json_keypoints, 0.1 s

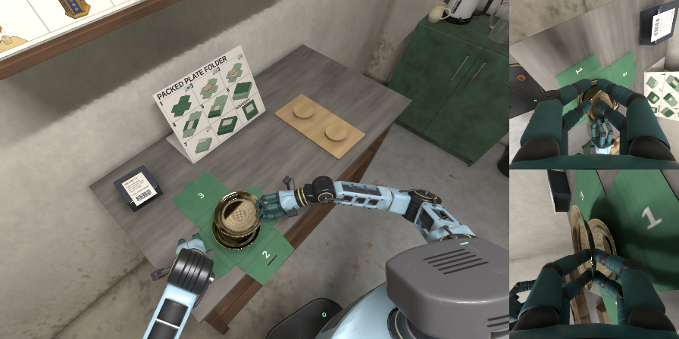R 497 24 884, 36 82 -44, -18 -41 -90, 0, tips 18 -9 130, 19 3 129, -19 3 129, -19 -8 130. L 428 267 1013, 46 -7 -88, 87 -13 47, 7, tips 19 11 131, 19 -11 131, -19 -12 131, -19 11 131. Base. Camera 146 249 1745, 48 -28 -83, -51 -86 0
{"right": {"points": [453.5, -74.1, 937.2, 499.0, 28.2, 893.0, 495.4, 20.1, 875.1], "thumb": [18.1, -9.2, 129.8], "index": [18.6, 2.6, 129.1], "middle": [-18.6, 3.2, 128.8], "ring": [-18.6, -8.4, 130.5]}, "left": {"points": [372.0, 275.5, 1119.3, 439.3, 265.7, 1019.5, 416.1, 269.2, 1007.0], "thumb": [18.6, 11.4, 130.8], "index": [18.6, -11.4, 131.1], "middle": [-18.6, -11.6, 130.9], "ring": [-18.6, 10.7, 130.5]}, "base": [0.0, 0.0, 0.000]}

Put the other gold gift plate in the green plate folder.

{"right": {"points": [446.5, -56.7, 936.5, 485.4, 48.5, 892.6, 482.3, 40.0, 874.2], "thumb": [18.3, 9.7, 119.6], "index": [18.6, -22.5, 111.2], "middle": [-18.6, -21.7, 111.7], "ring": [-18.6, 21.3, 111.0]}, "left": {"points": [371.9, 275.8, 1119.2, 439.2, 266.0, 1019.4, 416.0, 269.5, 1006.9], "thumb": [18.6, 11.5, 130.8], "index": [18.6, -11.5, 131.2], "middle": [-18.6, -12.0, 131.4], "ring": [-18.6, 11.0, 130.6]}, "base": [0.0, -0.1, 0.000]}
